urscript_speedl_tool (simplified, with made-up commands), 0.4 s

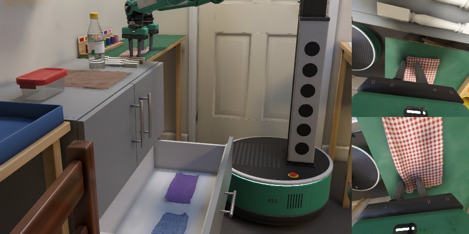R -148 314 2027, -3 100 1, -97 -3 23, 31. L -187 314 1836, -3 100 1, -97 -3 22, 26. Base. Camera 1127, 0 32 95, 100 0 0

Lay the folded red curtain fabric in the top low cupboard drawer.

right: speedl(in_tool([0.000, 0.012, 0.003, 0.00, 0.00, 0.00]), a=5)
right: rq_move(207)
left: speedl(in_tool([0.000, 0.009, -0.001, -0.01, 0.00, 0.00]), a=5)
left: rq_move(211)
set_base([0.000, 0.000, 0.000])
